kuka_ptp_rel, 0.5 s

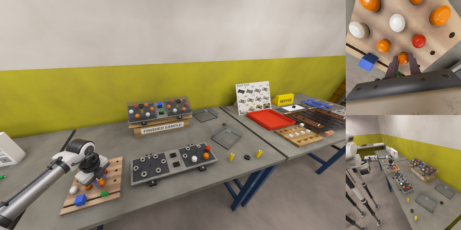R joints -86 92 90 116 -91 -89 -80, 628 209 33, 0 1 -100, 76 -65 0, 27. Torso joints 619. Base. Camera 256 -26 582, 81 -25 -53, -29 -96 0

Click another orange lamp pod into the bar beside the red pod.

PTP_REL {A1 0.73, A2 4.49, A3 -4.58, A4 -0.20, A5 -6.04, A6 -2.10, A7 -0.86}
GRIP(16.2)
SET_torso({t1 -7.0})
